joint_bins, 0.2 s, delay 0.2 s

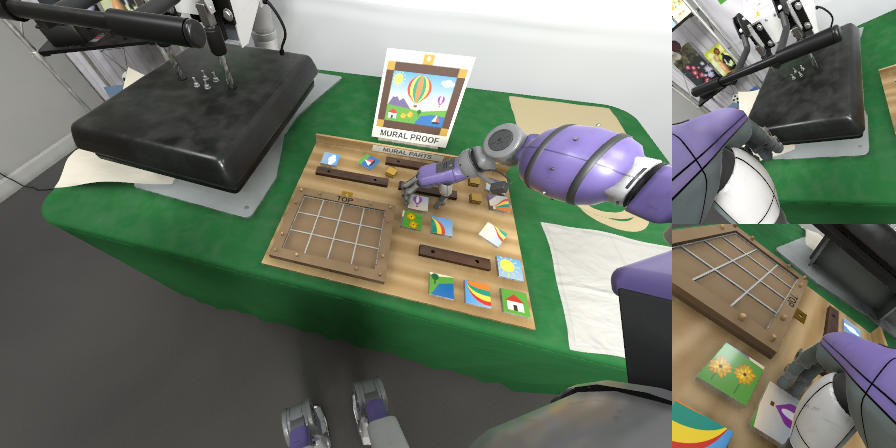R joints 65 69 -58 82 111 -49 -66, 476 -354 18, 1 0 -100, 53 85 0, 63, tips 15 9 124, 24 86 125, 6 86 125, -10 40 66. L joints 108 66 -28 138 92 -115 62, 357 239 408, 0 0 -100, -100 0 0, 96, tips 15 12 123, 21 -106 124, 4 -106 125, -13 -107 122. Torso joints 420. Base. Head -16 57. Camera 158 -19 520, 53 -15 -84, -28 -96 0

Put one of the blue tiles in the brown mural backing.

128 128 128 128 128 128 128 160 128 128 128 128 128 128 128 128 128 128 128 128 128 128 128 128 128 128 128 255 128 128 128 128 128 128 128 128 128 128 128 128 128 128 128 128 128 128
